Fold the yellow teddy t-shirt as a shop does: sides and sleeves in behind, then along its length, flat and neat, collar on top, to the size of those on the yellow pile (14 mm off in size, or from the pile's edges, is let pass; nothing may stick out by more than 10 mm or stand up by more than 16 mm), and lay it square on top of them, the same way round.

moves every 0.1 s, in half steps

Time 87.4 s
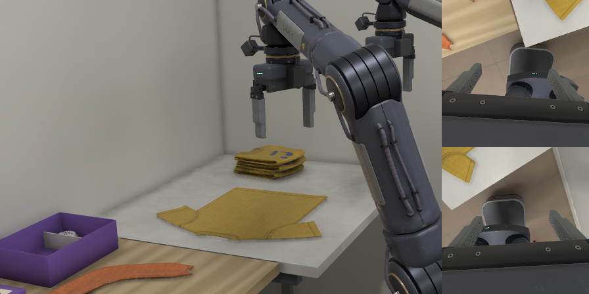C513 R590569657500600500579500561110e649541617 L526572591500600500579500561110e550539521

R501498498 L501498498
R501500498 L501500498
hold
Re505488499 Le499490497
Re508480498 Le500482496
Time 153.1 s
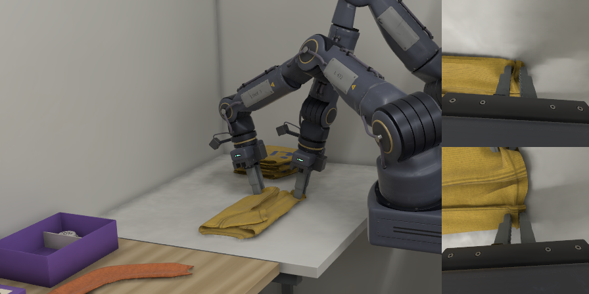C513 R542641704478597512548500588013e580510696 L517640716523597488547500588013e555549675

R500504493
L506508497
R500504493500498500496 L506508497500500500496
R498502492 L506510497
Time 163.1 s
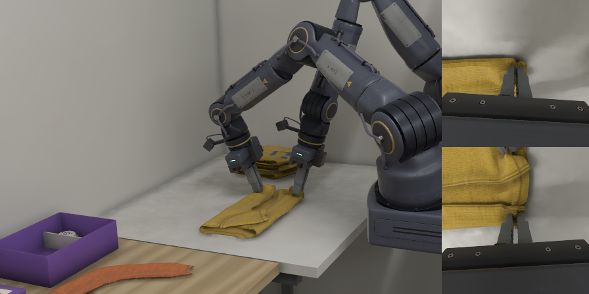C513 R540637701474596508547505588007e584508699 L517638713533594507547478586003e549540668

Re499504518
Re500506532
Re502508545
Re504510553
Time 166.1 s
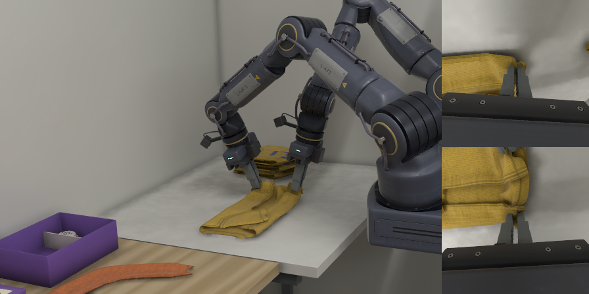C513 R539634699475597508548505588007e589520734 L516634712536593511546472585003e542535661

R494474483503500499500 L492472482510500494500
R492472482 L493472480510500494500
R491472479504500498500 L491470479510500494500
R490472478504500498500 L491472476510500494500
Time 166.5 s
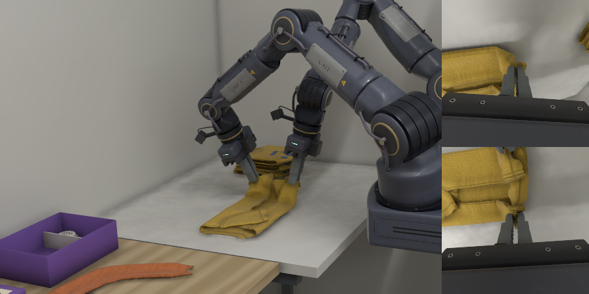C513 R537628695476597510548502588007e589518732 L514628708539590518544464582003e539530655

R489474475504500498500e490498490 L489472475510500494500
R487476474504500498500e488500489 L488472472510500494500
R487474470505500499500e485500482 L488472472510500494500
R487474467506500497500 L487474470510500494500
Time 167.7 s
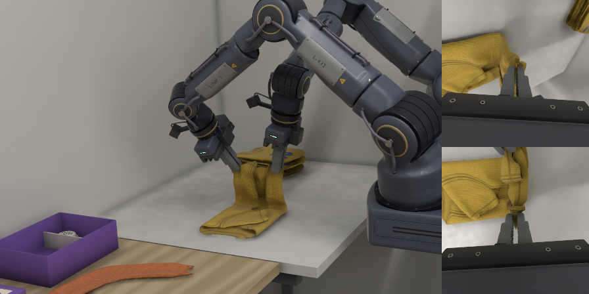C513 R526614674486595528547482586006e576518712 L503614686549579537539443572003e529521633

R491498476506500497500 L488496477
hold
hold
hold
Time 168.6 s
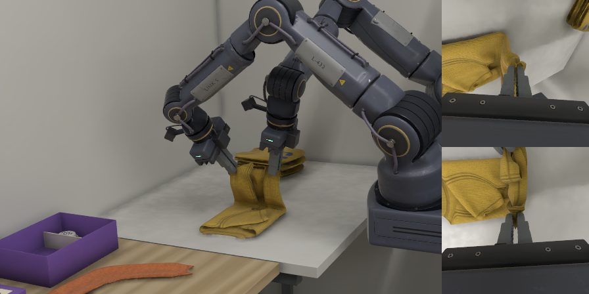C513 R524615670488594532546477586006e571521705 L501615682550578539538440571003e526522629

R483512462513500494500 L483512462506502497500
R484516463513500494500 L484516463505502499500e481516489
R483518465515500495500 L486518464504500498500
R485520466515500495500 L485520466504500498500
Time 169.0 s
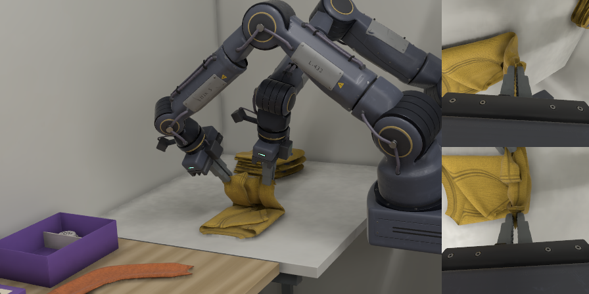C513 R520618662493591541544466583006e564527694 L497618674552575541537437568003e523525626

R486520469513500494500 L484520468504500498500
R488520472513500494500 L488518472504500498500
R489520475512500495500 L492520474503500499500
R491520476512498495500 L491520476503500499500
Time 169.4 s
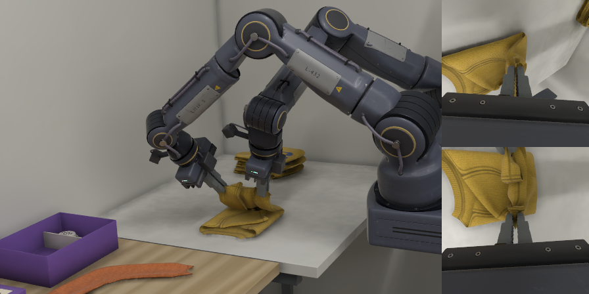C513 R516623656497587550543456579006e560535682 L494623668553573543536435567003e519528623

R491518479510498494500 L490520478503500499500
R490520481510500494500 L491520479503500499500
R492520482510500494500 L494520483503500499500
R494522483510500494500 L494522483
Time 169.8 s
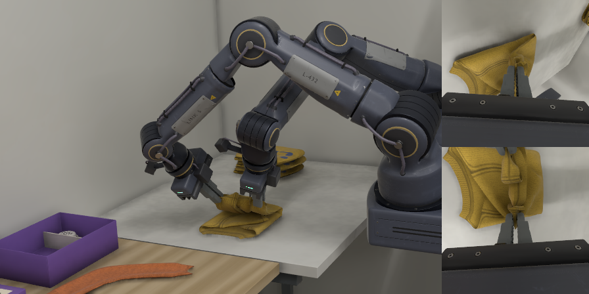C513 R514627652501583556540448576006e558543673 L491627664554572545535433565003e516532620

R495522485509500496500 L495520485
R494522487509500496500 L496520486503500499500
R495520488509500496500 L495520488
R495520488508500498500 L495520488
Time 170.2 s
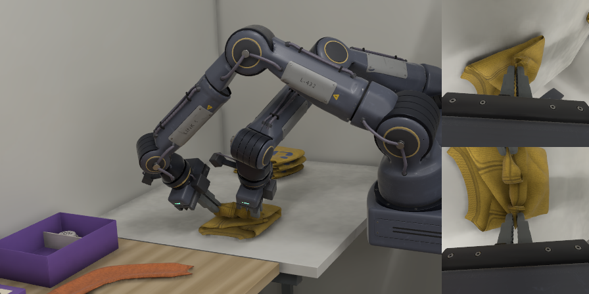C513 R512632648504579562538442572006e557551665 L490632661554571546535432564003e513536619

R496518491508500498500 L497518489
R500514493 L500514493
hold
R502500501500500500500
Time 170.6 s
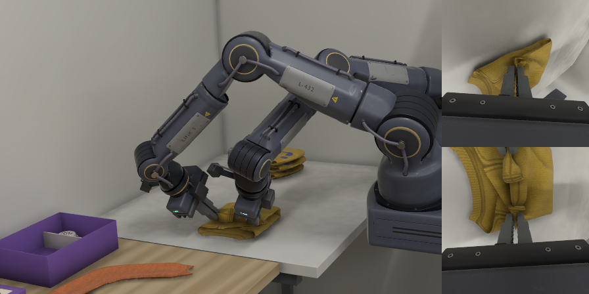C513 R512635647505576564538439570006e557556661 L489635659554571546535432564003e512538618

hold
hold
R502498501501500498500
R503498502501500498505 L502498501500498500510
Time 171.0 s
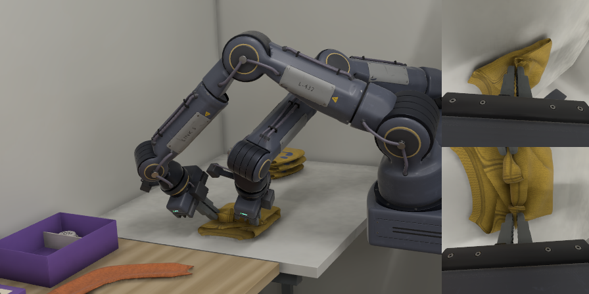C513 R511635647505576565537438569006e557556661 L489635659554571546535432564003e512538618

L503496502500498500506
R505494503500500500511 L505494503500500500512
R504494505 L506494506
R505494507500500500517 L505494507500500500509
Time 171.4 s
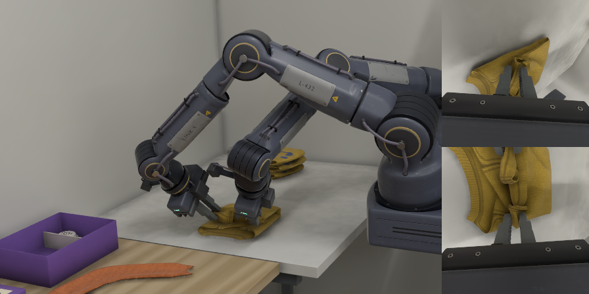C513 R512634647506576565537438569017e557556661 L489634659554571546535432564013e512538618

R505494507 L505492507
R506494506500500500507 L506492506500500500507
R504494505 L506492506
R504494505499500502506 L504494505500500500507
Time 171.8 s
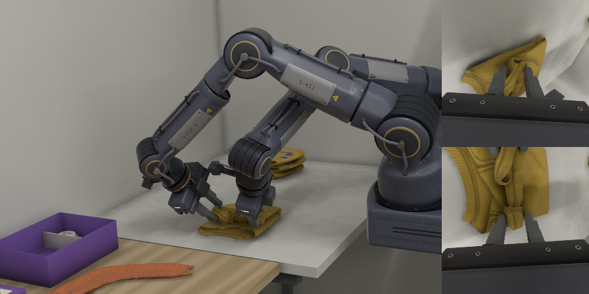C513 R512634649506576565537438569030e557555662 L490633661554571546534432565029e513537619

R506492506e495498513 L506492506
R506494506e497498510 L506492506
R504496505e497502505
Re499504497
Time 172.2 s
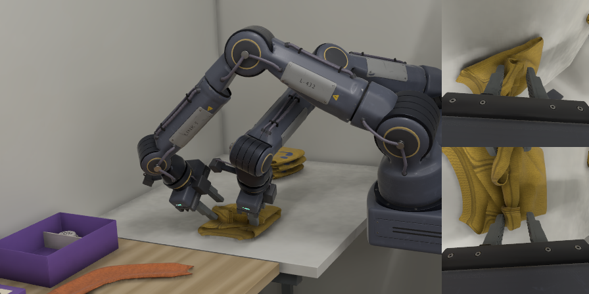C513 R513633649505576565537438569036e556553664 L490632662554571546534432564036e513536619

hold
hold
hold
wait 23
R502496501494500503504 L502496501494500503504
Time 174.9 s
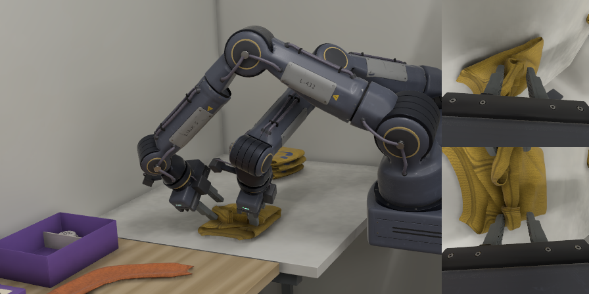C513 R513633649505576564537439570036e556553664 L490632661554571546534432565036e513536619

R502494501489500507508 L502496501489502507509
R502492501483500509500 L503494502486502508500
R503494499481500510506 L503494499483500509514
R502494501480502511500 L503494499481500510500
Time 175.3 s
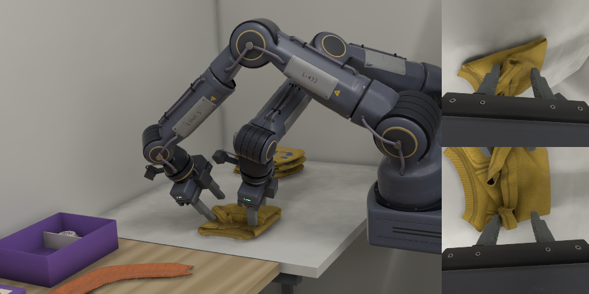C513 R513632649500584555541450576050e556548671 L490631661549578537538442572050e516532622

R503494499479500513505 L503496499481500510505e522482534
R500494500477500512500 L503496499480500511500
R500496500474500513505 L501496498477500512505
R500498500474500513500 L501496498476500514500
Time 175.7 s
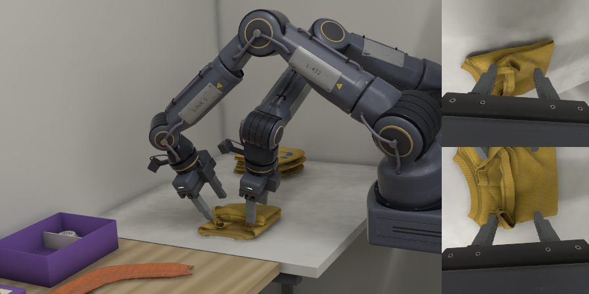C513 R512631649492591540545468583060e557541680 L490631661543587524543457579060e521528629

R501498498474500513505 L503498499476500514505
R501498498476500514500 L503498499476500514500
R498498499476500514504e507486552 L502500497474500513504
R498498499475500511500 L502502497474500513500
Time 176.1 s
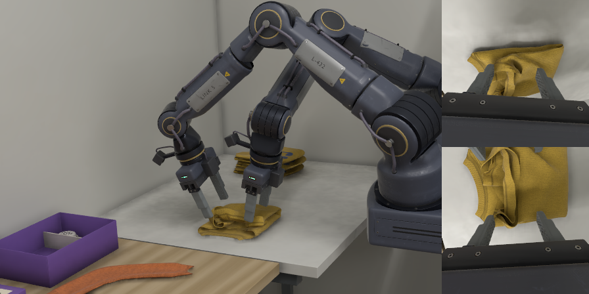C513 R512631649483596523547487587069e559536690 L490631660534594509546476585069e527526636

R498500499475500511500 L502502497476500514503
R500500500480500511500 L504502498477500512500
R501500498482500511505 L502502497480500511500
R501502498482500511500 L501504498481500510500
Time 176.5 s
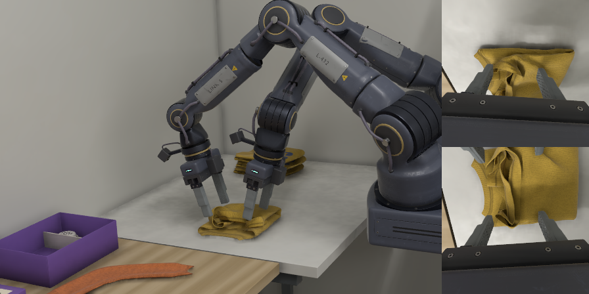C513 R511631648475596509547504588074e561533699 L490632660526596494547493588072e532525644

R498502499484500507500 L501502498483500509500
R500500500491500504500 L503500499
L503500499496502502503
hold
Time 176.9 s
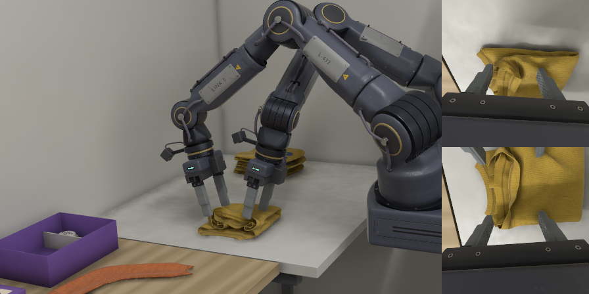C513 R511632648473596504547510588074e562533702 L490633660522597487548501588072e535526648

L500498500500500500500
hold
L503498499500500500503
hold
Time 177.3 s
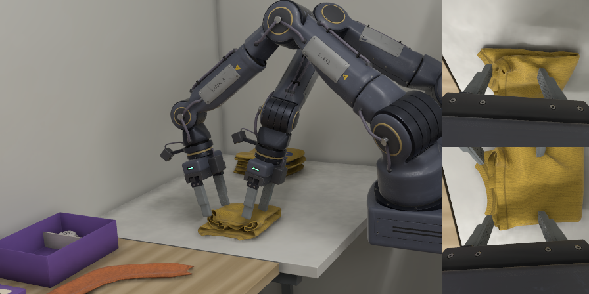C513 R511632648473596504547510588074e562533702 L490632660523597487548500588075e535526648

hold
hold
R500500496500500500494 L500498496503500499493
R497500489503500499486 L496498491505498499485
R496498484505500499500 L494498487506498497500
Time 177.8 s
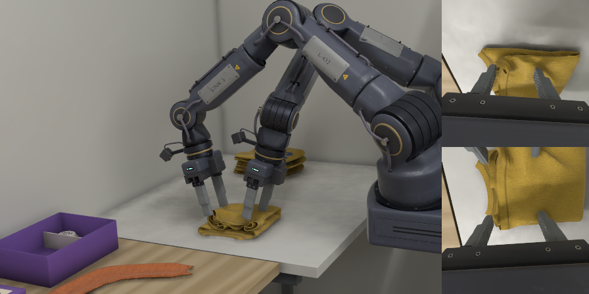C513 R511632648473596504547509588074e562533701 L490632659523597489547499588060e534526646

R495498481506500497479 L493498484506500497493
R496500484506500497500 L495498485506500497500
R496500484506500497495 L495498485506500497495
R496502486 L495498488506500497500
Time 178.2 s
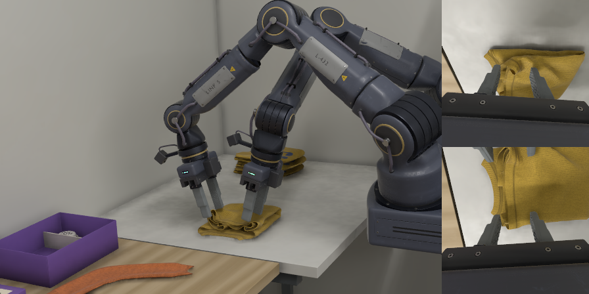C513 R509632644475596509547504588048e560535695 L488632656526596493547493588048e531526642

R497502489504500498500 L496498491
R499504495 L499500495503500499500
R500506496503500499497 L500504496503500499497
R501512498 L501510498
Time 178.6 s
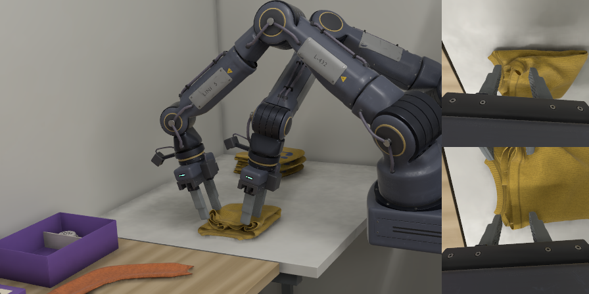C513 R508633642477597511547501588044e559537693 L487633654527596496547490588045e529526640

R502514497 L501514498
R503516499501500498500 L501516498501500498500
R503518499 L503516499
R502516501 L503514499
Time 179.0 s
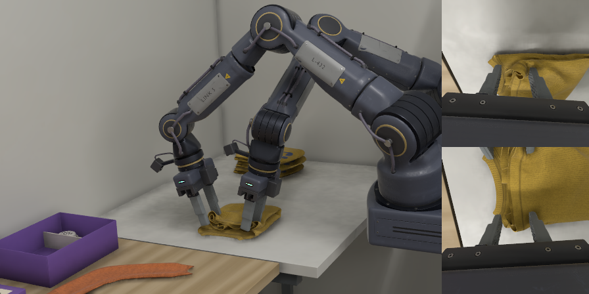C513 R508637642478597512547500588045e558539691 L487636654528596497547489588045e528528640

R502512501 L502510501
R502506501 L502506501499500502497
L502502501500500500496
L503498499500500500509
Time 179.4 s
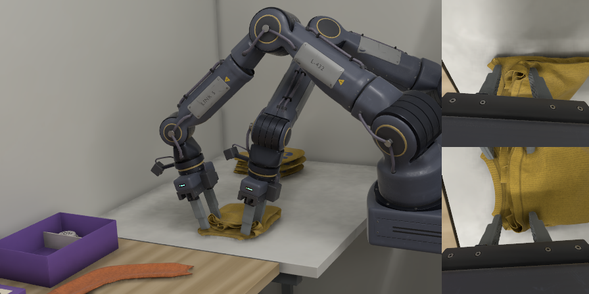C513 R508639642478597512547500588045e557540691 L487638654528596497547490588044e527529641

hold
hold
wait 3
R503500499500500500493 L502498501500500500492
hold
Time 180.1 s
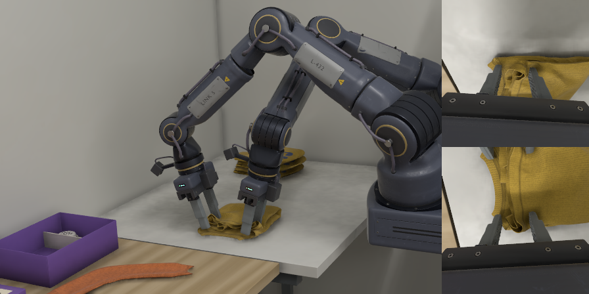C513 R508639642478597512547500588045e557540690 L487638654528596497547489588044e527529641

hold
R502498501
hold
hold
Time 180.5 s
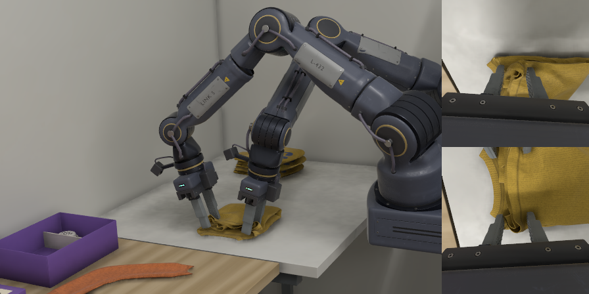C513 R508639642478597512547500588038e557540690 L487638654528596497547489588036e527529641

R502498501499500502492 L503498502500500500494
R503498502e499504506 L505498503
R506500506500500500494e499504509 L506498506500500500494
R505500507e499502506 L506498506
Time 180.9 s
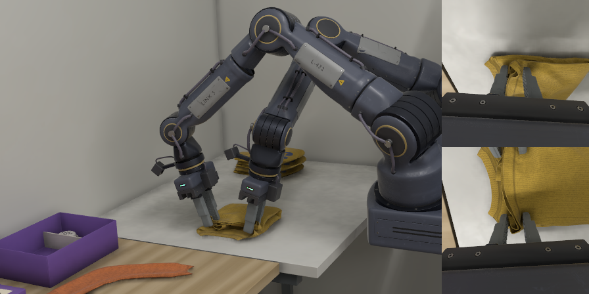C513 R509639642478597512547500588024e557540691 L487638654528596497547489588024e527529641

R505498507502500501494e500500504 L505498507501500503493
R505498507
R506498506500500500493 L504500505500500500494
R504498505 L504498505
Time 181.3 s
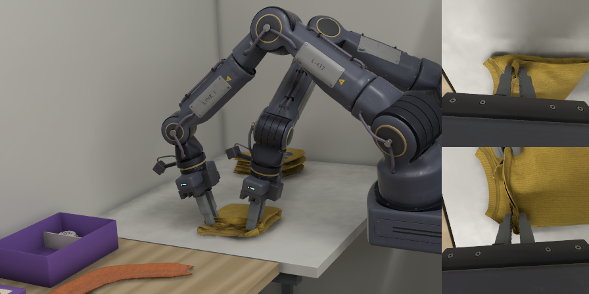C513 R509639644477597512547500588011e558540692 L488638655528596497547489588011e528529641

R504500505500500500496 L505498507500500500496
R505500507 L505498507
R505498507 L506500506500500500495
R505498507 L506500506
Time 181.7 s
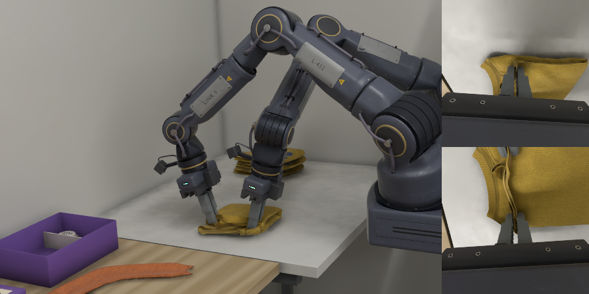C513 R510638645477597512547500588006e558539693 L488638657528596497547489588003e528529642

R506500506 L506498506
R504500505 L504498505
hold
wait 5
R501500498499500502506
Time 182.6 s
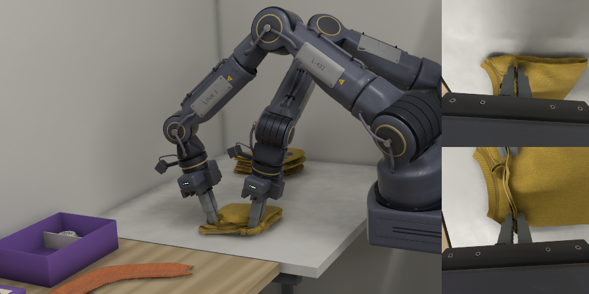C513 R510639645477597512547500588006e558539694 L489638657528596497547489588003e528529642

R500500496499500502512 L503498502
R500498496 Le502504508
R499498495500500500519
R499498495
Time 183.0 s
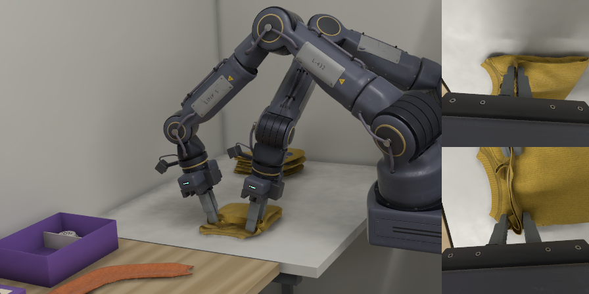C513 R510639644477597512547500588025e558539693 L489638658528596497547489588003e529529643

R499500495500500500506
R499498495
R499498495500500500506
R500498493
